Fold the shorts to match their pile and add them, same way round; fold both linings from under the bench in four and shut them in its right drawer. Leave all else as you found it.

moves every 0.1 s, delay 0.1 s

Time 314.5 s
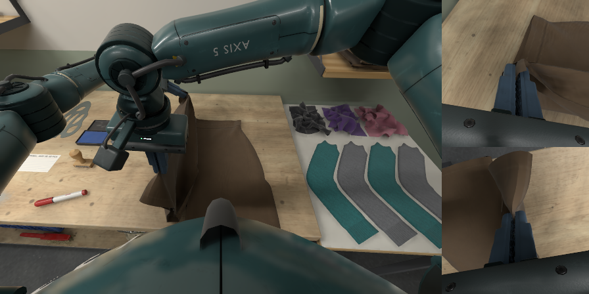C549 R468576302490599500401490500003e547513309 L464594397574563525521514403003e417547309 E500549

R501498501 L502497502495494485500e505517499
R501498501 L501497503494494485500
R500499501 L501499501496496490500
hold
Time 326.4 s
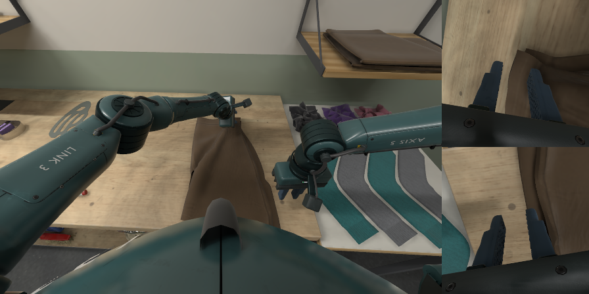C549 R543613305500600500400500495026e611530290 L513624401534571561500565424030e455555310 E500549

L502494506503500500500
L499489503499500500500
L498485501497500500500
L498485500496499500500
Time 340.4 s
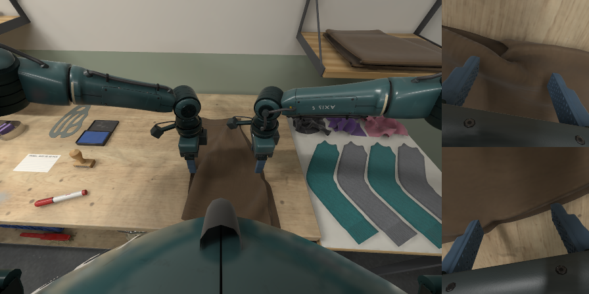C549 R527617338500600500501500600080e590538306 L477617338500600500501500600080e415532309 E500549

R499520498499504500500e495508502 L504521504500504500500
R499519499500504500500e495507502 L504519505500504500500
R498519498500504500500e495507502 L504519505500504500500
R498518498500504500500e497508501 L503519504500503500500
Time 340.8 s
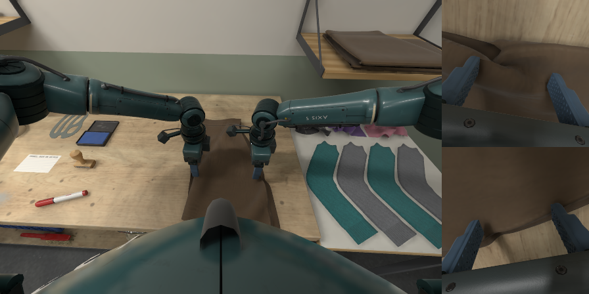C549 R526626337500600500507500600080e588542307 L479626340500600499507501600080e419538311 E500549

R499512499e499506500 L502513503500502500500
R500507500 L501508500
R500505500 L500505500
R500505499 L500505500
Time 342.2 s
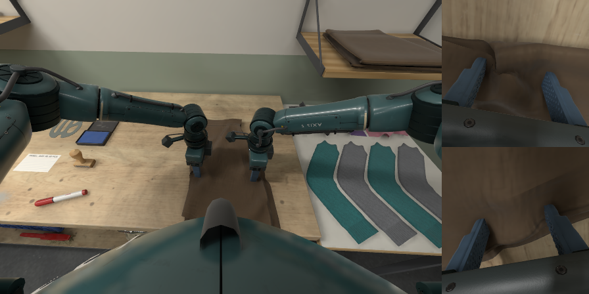C549 R526630337500600500509500600065e587544307 L480631341500600500509500600065e421541311 E500549

hold
R500502500499500500492 L499504499500500500490
hold
hold
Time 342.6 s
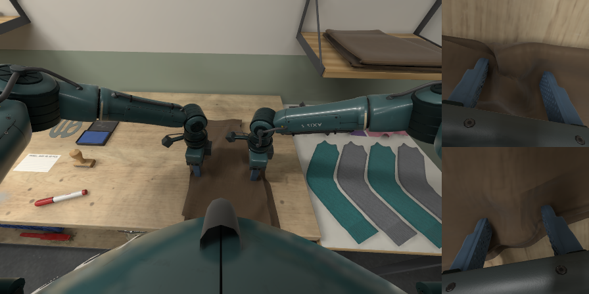C549 R526630337500600500509500600056e587544307 L480631341501600501509499600055e420541311 E500549

hold
R500502500500500500492 L499504500499500500492
hold
hold
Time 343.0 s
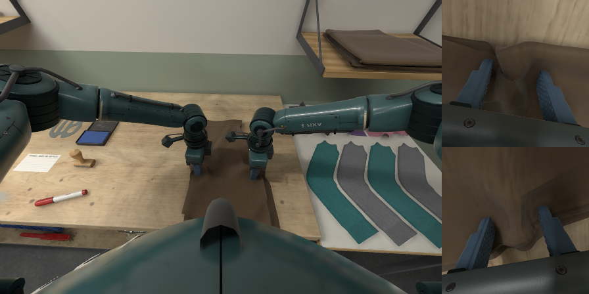C549 R526630337500600500509500600048e587544307 L480631341501600500509500600048e420541311 E500549

hold
R501502500500500500491 L499504499500500501490
L499504499500500501490
hold
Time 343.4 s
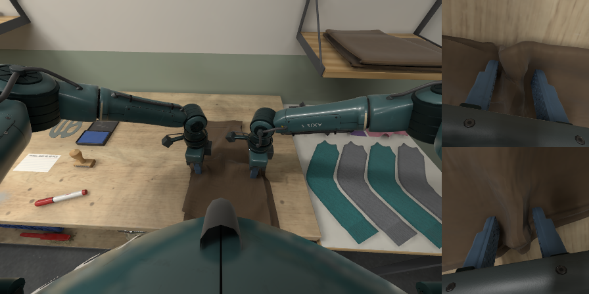C549 R526630337500600500509500600040e587544307 L480631341500600501509499600039e421541311 E500549

hold
R500502501500500500492 L499504499499500500492
hold
hold
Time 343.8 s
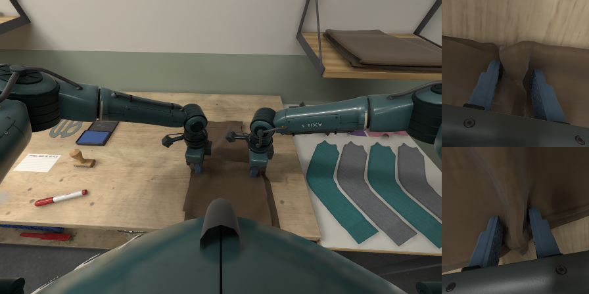C549 R526630337500600500509500600032e587544307 L480630341500600500509500600032e421541311 E500549

hold
R500502500500500499490 L499504500500499500490
R500502500500500499490 L499504500500499500490
L499505499499500500490
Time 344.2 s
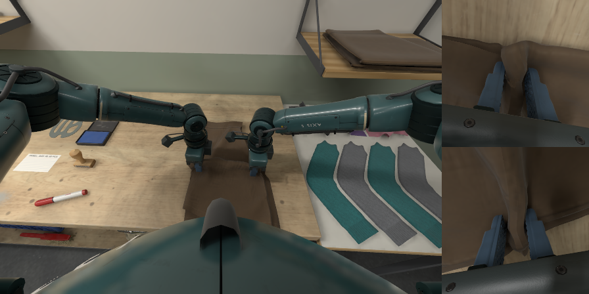C549 R526630337500600500509500600023e587544307 L480630341501600501509499600024e420541311 E500549

hold
R501503501499500500493 L499505499
L499505499499500501492
R500502500500500500500
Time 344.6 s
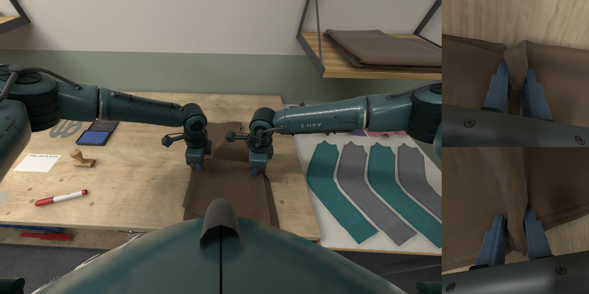C549 R526630337500600500509500600017e587544307 L480630341501600500509500600012e421541311 E500549

L499505498499500501504
hold
R501503501500500500492 L499505498500500500492
R501503501500500500492 L499504499500500500492
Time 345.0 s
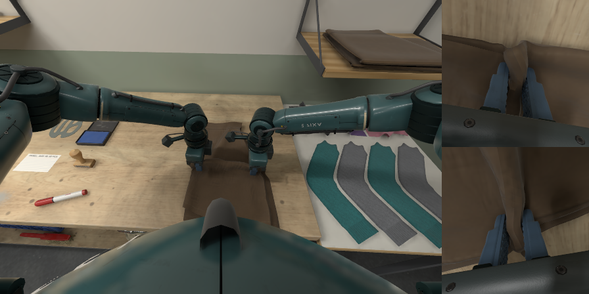C549 R526630337500600500509500600012e587544307 L480630341500600501509499600016e421541311 E500549

R500503500500500500494 L499504499499500500492
R500503500500500500494 L499505499499500501494
R500503499500500500494 L499505499499500501494
R501503499499500500494 L499505498499500500494
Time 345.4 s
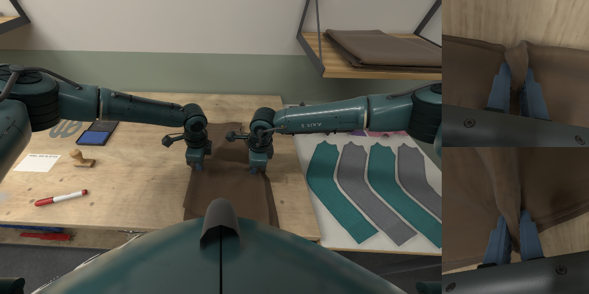C549 R526630337500600500509500600011e587544307 L480630341500600501509499600011e421541311 E500549

R501503500499500500495 L499505498
hold
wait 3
R500499500 L499501498
R500495500 L499496498e502494501
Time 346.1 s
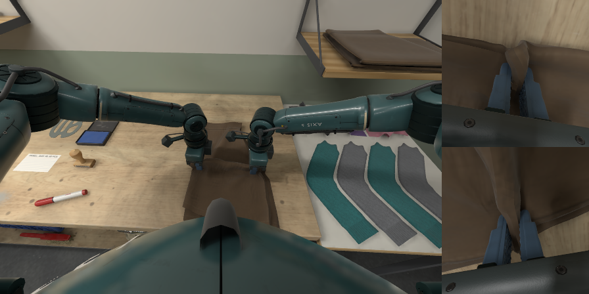C549 R526630337500600500509500600011e587544307 L480630341501600501509499600011e420541311 E500549

R500491500 L499493499
R500490500 L499491499
R500490500 L500490499
R500489500 L500489500
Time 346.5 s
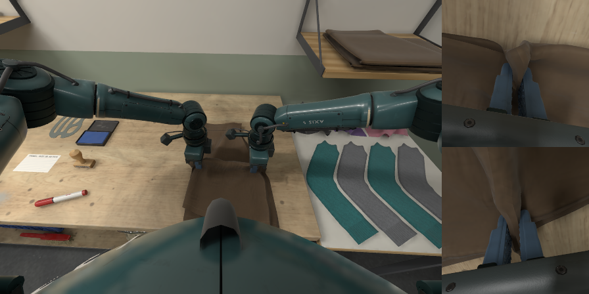C549 R526626337500600500509500600011e588542307 L480627341500600500509500600009e420538311 E500549

R501484501500499500500 L500484500
R501480501 L499479500500499500500
R500477501 L499477500
R500477501500499500500 L500477500500499501500
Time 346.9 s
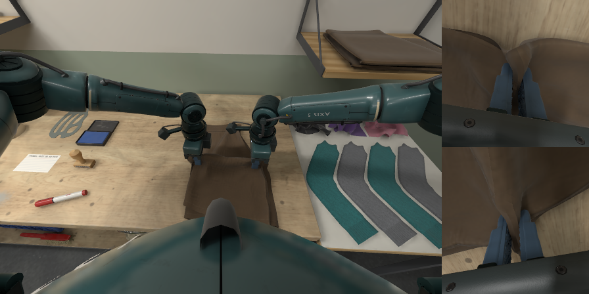C549 R526619337500600500508500600011e589538306 L479620341501600500508500600009e418534310 E500549

R501478501 L500478499
R501478501500499500500 L499477500500499500500
R500477501 L499477500e496486497
R500477501500499499500 L499477499499499500500e497485497
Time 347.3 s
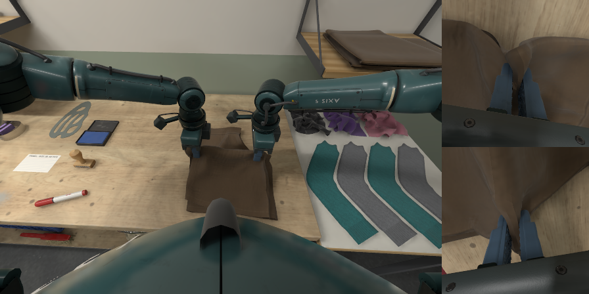C549 R527609337500600500507500600011e591533305 L479610340500600500507500600009e416528309 E500549

R500477501 L500478500e497487497
R500479501500499500500 L500479500500499500500
R500487501 L500487500
hold
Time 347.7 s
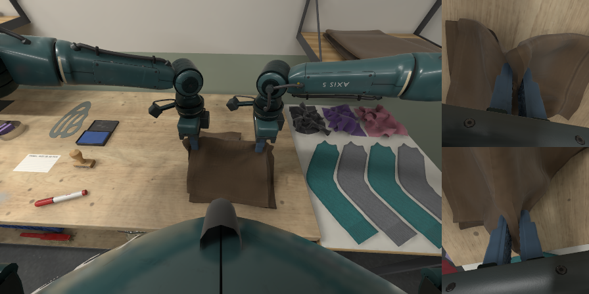C549 R527600338500600500505500600011e591529305 L479600340500600500506500600009e415524308 E500549

hold
L500500500
hold
hold
hold
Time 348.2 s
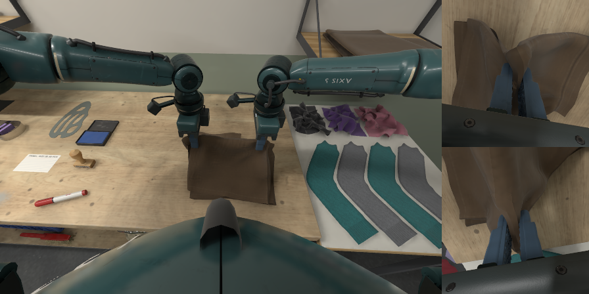C549 R527599338500600500505500600011e591529305 L479600340500600500506500600009e415524308 E500549

R500489500501499500500 L499489500501499500500
R500477501503499500500 L499477500503499500500
R501472501503499500500 L500472499504499500500
R501473501503499499500 L500473499503499500500
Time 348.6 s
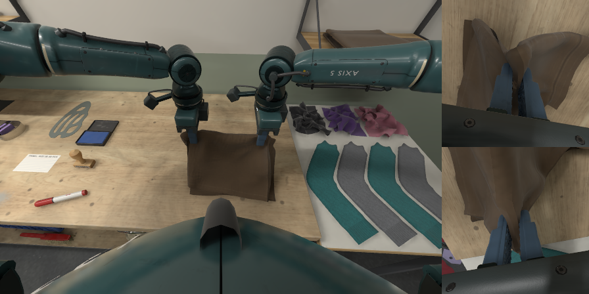C549 R527592338500600503504497600011e592526303 L479592340500600503504497600009e414520307 E500549

R500473502503499500500 L499473500502499500500e496484494
R500473501503499500500 L499473500503499500500e497483494
R500473501503499500500 L499473500503498500500e498484494
R500473501503499499500 L500473500503498500500
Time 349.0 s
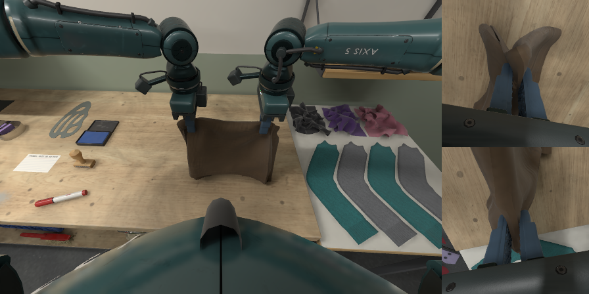C549 R527580339500600508503492600011e593520302 L479581340500600507502493600009e412513304 E500549

R500474501503499499500 L500473500503499500500
R500473502503499500500e500485495 L499473500503499500500
R501473502503499500500e501484494 L499473499503499500500
R501472501503499500500 L500472499504499500500
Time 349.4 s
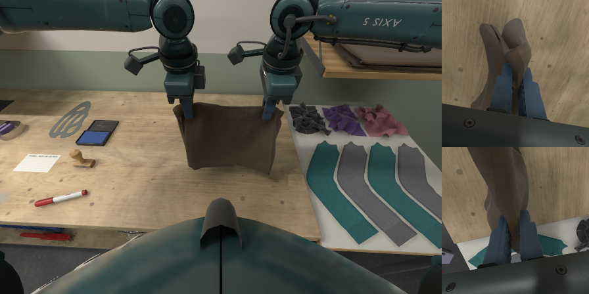C549 R527568339500599512501488599011e593514300 L478569340500599512501488599008e411508301 E500549

R500469502507499500500 L500469502507499500500
R500465504511500500500 L499466504511500500500
R500463505513500500500 L500463504513500500500e496480487
R500464504513500499500 L500462503513500500500e498479486
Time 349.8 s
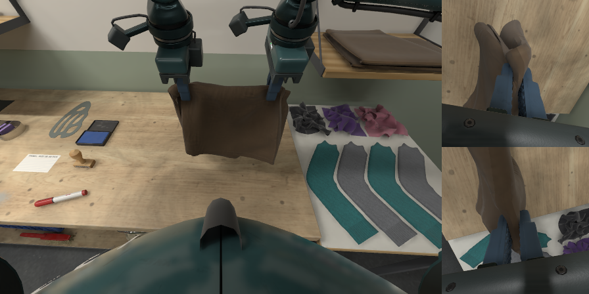C549 R527554341500597526500474597011e595508296 L478554341501597526500474597008e410501297 E500549

R500463504513500499500 L500462503513500500500e498481487
R500463504512500500500 L500463504512500500500e498484488
R500463505512500500500 L500463504512500500500e499484487
R500463505513500500500 L500463504513500500500
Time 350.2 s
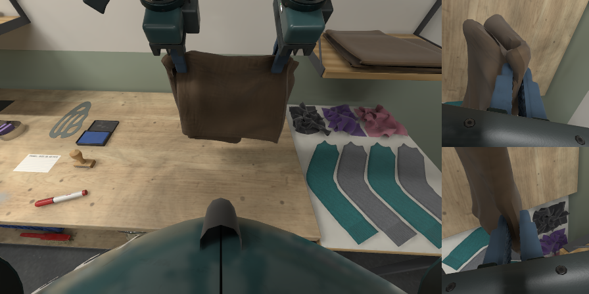C549 R527540342500591542500458591011e595502293 L479540342501591541500459591008e409495293 E500549

R500464505513500500500 L500463504513500500500
R500465505513500500500 L499465505513500500500
R500466506513500500500 L499466506513500500500
R500466506513500500500 L500466506513500500500
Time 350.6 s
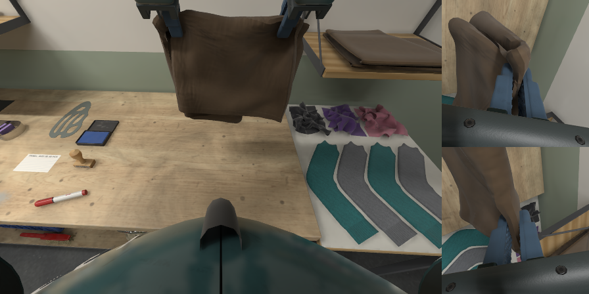C549 R527522345500580560500440580011e595496288 L478523345501580560500440580008e408488287 E500549

R500465506513500500500 L500465506513500500500e502488489
R500465506513500500500 L500466506513500500500e502488489
R500466506513500500500 L500465506513500500500e502490490
R499468505512500500500 L500467505512500500500e502492491
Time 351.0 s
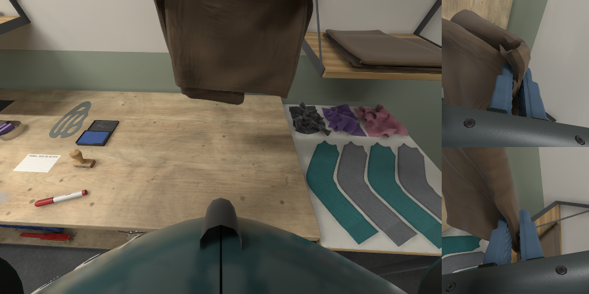C549 R527507347500567574500426567011e595492285 L478508347501567574500426567008e409484282 E500549

R499479503508500500500 L500479503508500500500
hold
L500500501501500500500
hold
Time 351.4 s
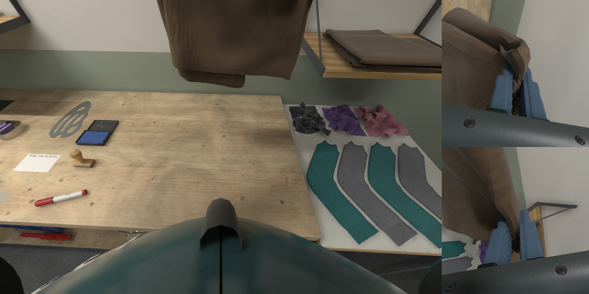C549 R527502348500561579500421561011e594490284 L478502348500562579500421562008e409482281 E500549

hold
E500494
E500472
E500441
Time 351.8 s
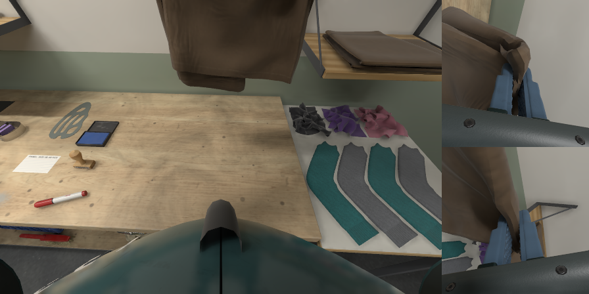C547 R527503347500561579500421561011e595491284 L478503348500562579500421562008e409483281 E500547

E500416
E500409
E500425
hold
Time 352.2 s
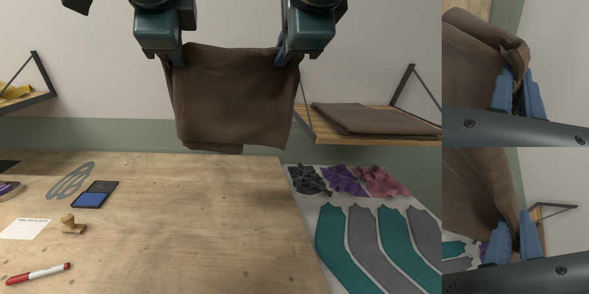C527 R527510344501561579501421561011e595499280 L479511345501562579500421562008e409491278 E500527

hold
hold
hold
hold
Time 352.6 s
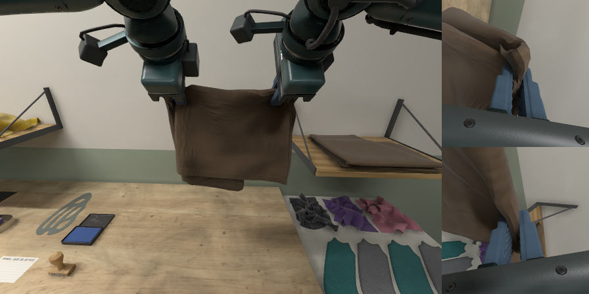C523 R527512344501561579501421561011e595500280 L479512344501562579500421562008e409492277 E500523

hold
hold
hold
hold
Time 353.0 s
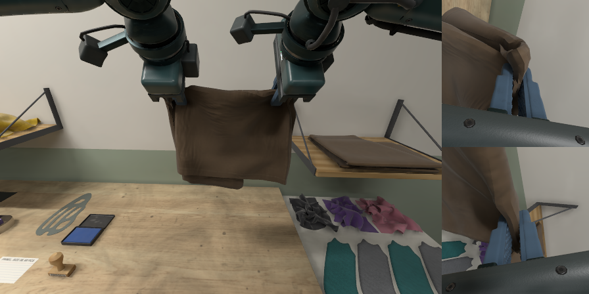C523 R527512344501561579501421561011e595500280 L479512344501562579500421562008e409492277 E500523

hold
hold
B500499500
B500498500
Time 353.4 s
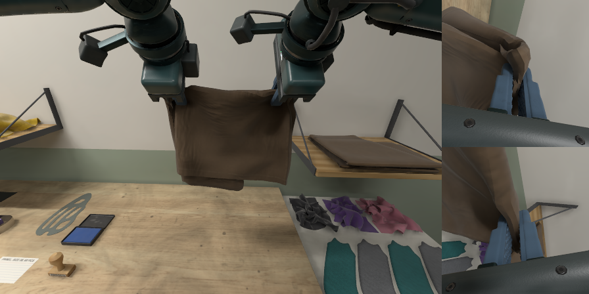C523 R527512344501561579501421561011e595500280 L479512344501562579500421562008e409492277 E500523

B500497500
B500496500
B500495500
B500494500
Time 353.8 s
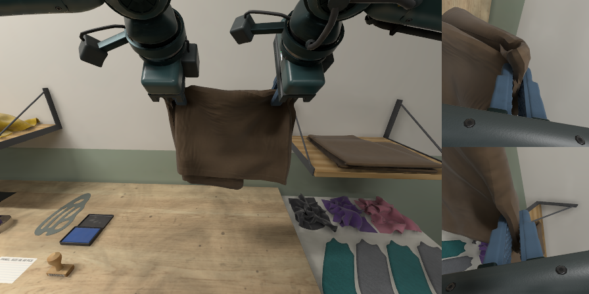C523 R527512344501561579501421561011e595500280 L479512344501562579500421562008e409492277 E500523

B500493500
B500493500
B500492500
B500492500
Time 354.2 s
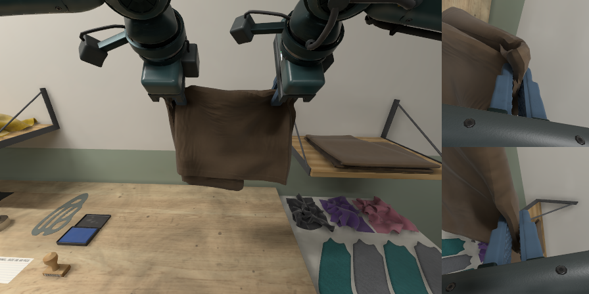C523 R527512344501561579501421561011e595500280 L479512344501562579500421562008e409492277 E500523

B500491500
B500490500
B500490500
B500490500
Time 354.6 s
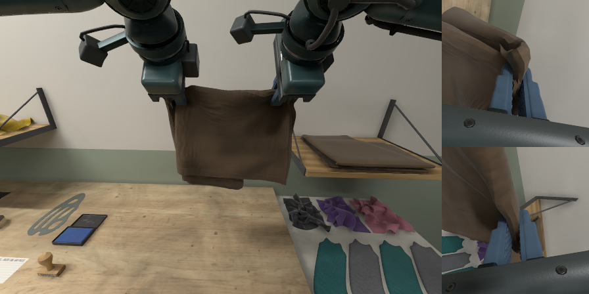C523 R527512344501561579501421561011e594500280 L479512344501562579500421562008e408492277 E500523

B501490500
B501489500
B500489500
B500489500
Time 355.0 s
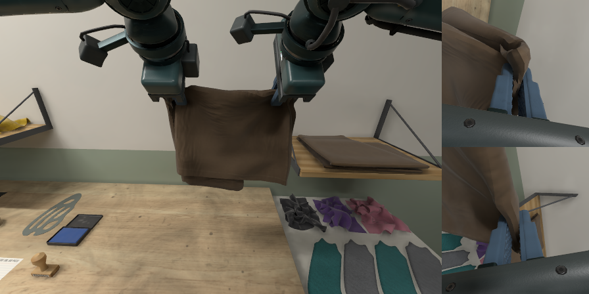C523 R527512344501562579501421562011e595500280 L479512344501562579500421562008e409492277 E500523

B500490500
B500490500
B500490500
B500490500
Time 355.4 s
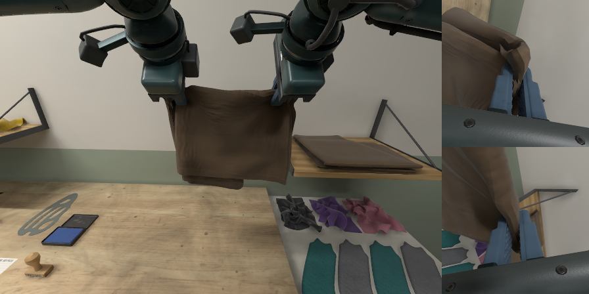C523 R527512344501561579501421561011e595500280 L479512344501562579500421562008e409492277 E500523

B500490500
B500491500
B500492500
B500493500
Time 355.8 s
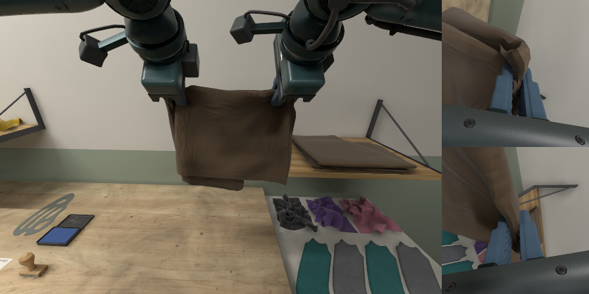C523 R527512344501561579501421561011e594500280 L479512344501562579500421562008e408492277 E500523

B500493500
B500494500
B500494500
B500495500
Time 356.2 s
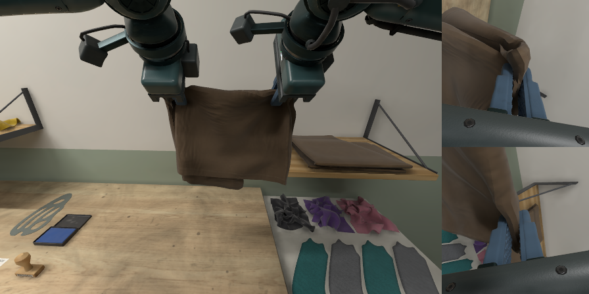C523 R527512344501561579501421561011e595500280 L479512344501562579500421562008e409492277 E500523

B500497500
B500498500
hold
hold
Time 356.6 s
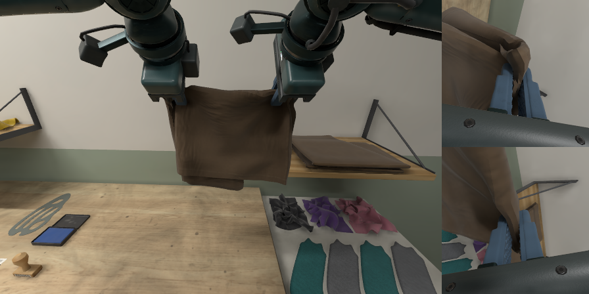C523 R527512344501561579501421561011e595500280 L479512344501562579500421562008e409492277 E500523

hold
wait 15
B498498500
B492493500
B482485500
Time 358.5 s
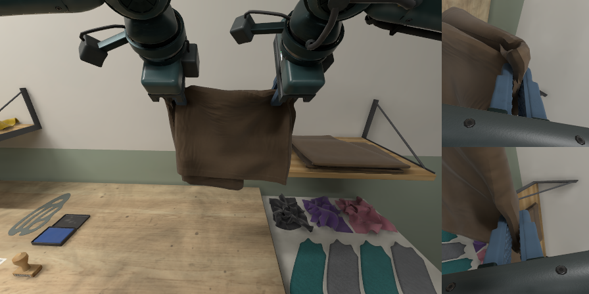C523 R527512344501562579501421562011e596500279 L479512344501562579500421562008e410492276 E500523

B474477500
B469472499
B467471499
B469473500
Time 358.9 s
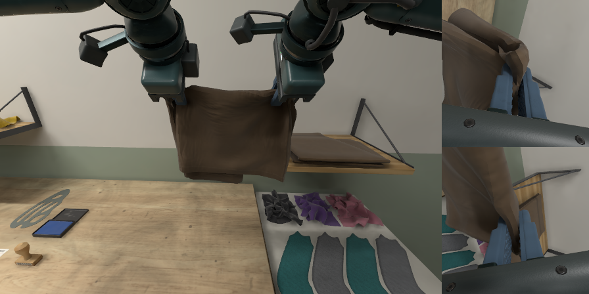C523 R527512344501561579501421561011e596500278 L479512344501562579500421562008e410492276 E500523

B476479500
B485487500
B495495500
B500497500
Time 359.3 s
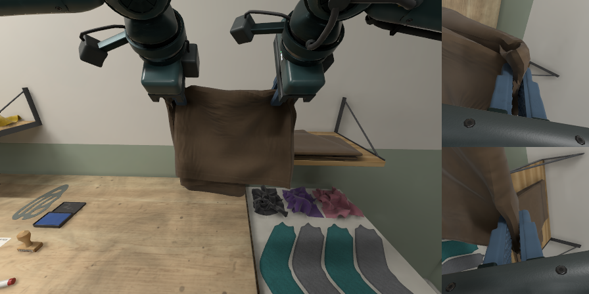C522 R527512344500561579501421561011e594500281 L479512344501562579501421562008e408492278 E500523

B501494500
B501488500
B500483500
B500478500
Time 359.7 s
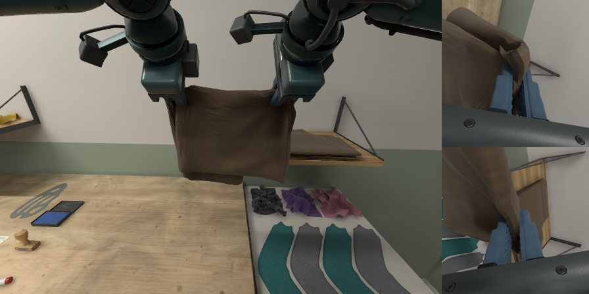C523 R527512344501562579500421562011e595500280 L479512344501562579500421562008e409492277 E500523

B499475500
B500472500
B500469500
B500466500
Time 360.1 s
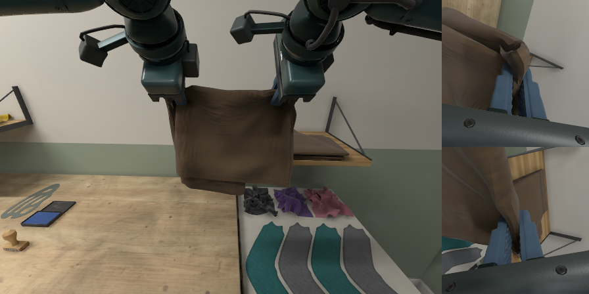C523 R527512344501561579501421561011e597500280 L479512344501562579500421562008e411492278 E500523

B499464500
B500463500
B500463500
B500464500
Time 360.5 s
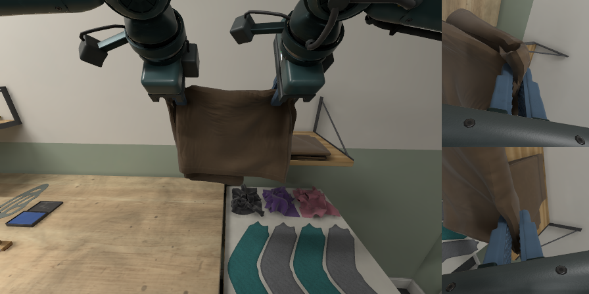C523 R527512344501561579501421561011e597500280 L479512344501562579500421562008e411492278 E500523

B500464500
B500465499
B500467499
B500470500
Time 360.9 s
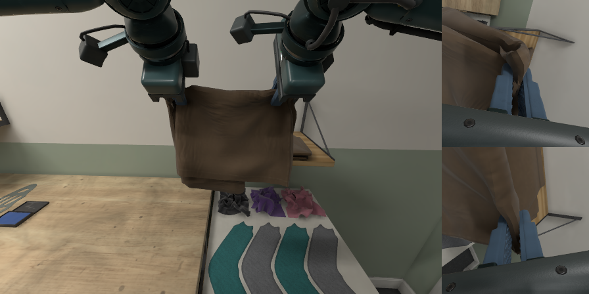C523 R527512344501561579501421561011e596500280 L479512344501562579500421562008e411492277 E500523

B500473501
B500477500
B500480500
B500485500
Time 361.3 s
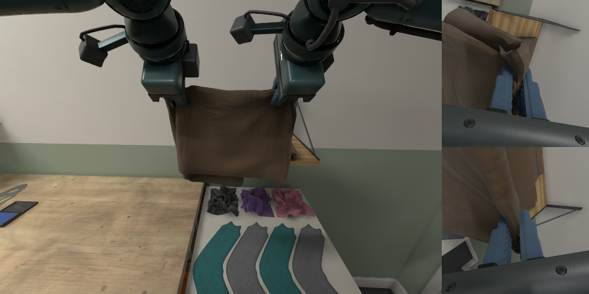C523 R527512344501561579501421561011e595500280 L479512344501562579500421562008e409492277 E500523

B500489500
B500494500
B501497500
B505494500
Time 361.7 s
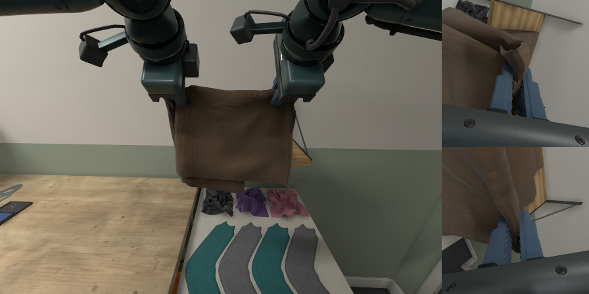C523 R527512344501561579501421561011e595500280 L479512344501562579500421562008e409492278 E500523

B512486500
B518478500
B523473500
B526469500
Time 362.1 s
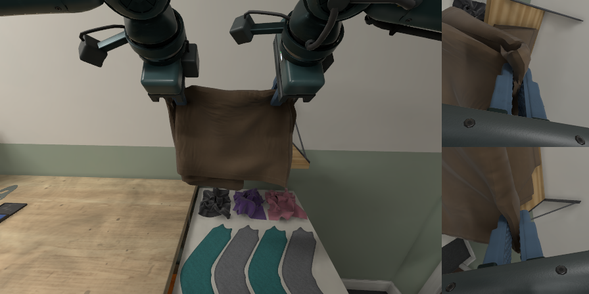C523 R527512344501561579501421561011e596500282 L479512344501562579500421562008e411492279 E500523

B527468500
B526469500
B524472500
B520476500
